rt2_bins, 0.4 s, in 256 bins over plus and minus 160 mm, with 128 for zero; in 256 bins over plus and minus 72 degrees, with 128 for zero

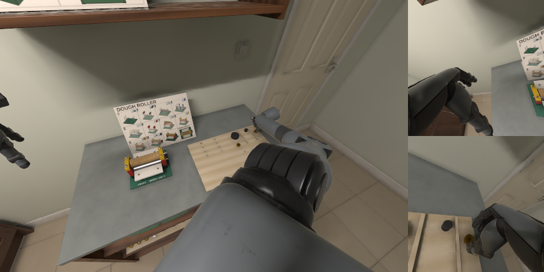R 224 -838 53, 0 1 -100, 40 -92 0, 36, tips 17 20 123, 26 73 125, 6 73 125, -13 40 67. L 604 58 431, 0 0 -100, -100 0 0, 96, tips 17 13 122, 29 -106 123, 6 -107 125, -18 -107 121. Base. Head -53 47. Camera 98 -64 711, 41 -54 -73, -80 -61 0

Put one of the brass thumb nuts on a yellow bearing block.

0 126 130 111 128 128 128 159 128 128 128 128 128 128 128 128 128 128 128 128 128 128 128 128 128 128 0 128 128 128 128 128 128 128 128 128 128 128 128 128 128 128 128 128
